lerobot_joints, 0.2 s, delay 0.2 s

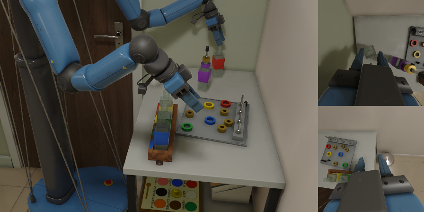R joints 14 16 113 25 -93 -30, 608 -247 291, 60 29 -74, 44 -90 0, 42. L joints 36 21 92 15 -92 -33, 554 493 190, 43 0 -90, 0 -100 0, 42. Torso joints 825. Base. Camera 771 -1067 807, -26 80 -54, 94 33 2
{"right_j1.pos": 13.7, "right_j2.pos": 15.7, "right_j3.pos": 112.5, "right_j4.pos": 25.3, "right_j5.pos": -93.3, "right_j6.pos": -30.2, "right_grip.pos": 45, "left_j1.pos": 36.3, "left_j2.pos": 20.7, "left_j3.pos": 92.1, "left_j4.pos": 14.6, "left_j5.pos": -92.0, "left_j6.pos": -32.9, "left_grip.pos": 44, "t1.pos": 825.1, "forward.pos": 0.0, "left.pos": 0.0, "turn_left.pos": 0.0}

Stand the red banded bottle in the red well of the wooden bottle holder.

{"right_j1.pos": 13.8, "right_j2.pos": 15.7, "right_j3.pos": 112.5, "right_j4.pos": 25.4, "right_j5.pos": -93.3, "right_j6.pos": -30.2, "right_grip.pos": 45, "left_j1.pos": 36.1, "left_j2.pos": 19.8, "left_j3.pos": 89.9, "left_j4.pos": 14.5, "left_j5.pos": -88.8, "left_j6.pos": -33.5, "left_grip.pos": 44, "t1.pos": 825.0, "forward.pos": 0.1, "left.pos": 0.2, "turn_left.pos": 0.0}
